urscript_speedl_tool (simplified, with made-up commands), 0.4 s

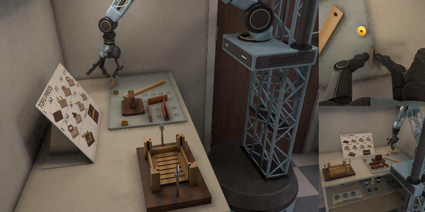R -298 587 1480, -7 100 1, -99 -8 12, 15, tips 0 -20 176, 30 123 159, 0 18 178, -30 122 159. Camera 687, -2 48 88, 100 4 0

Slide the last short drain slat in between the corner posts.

speedl(in_tool([-0.040, 0.018, 0.023, -0.01, 0.01, 0.02]), a=5)
rq_move(231)
set_thumb([0.000, 0.000, 0.000])
set_index([0.000, 0.000, 0.000])
set_middle([0.000, 0.000, 0.000])
set_ring([0.000, 0.000, 0.000])
